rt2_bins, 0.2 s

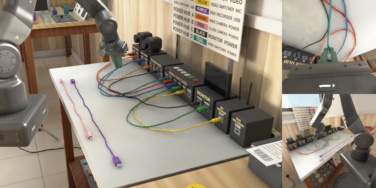R 431 341 75, 15 43 -89, -94 35 1, 10. Camera 549 -1052 534, -1 92 -40, 100 1 0

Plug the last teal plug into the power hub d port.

0 149 118 128 128 128 100 254
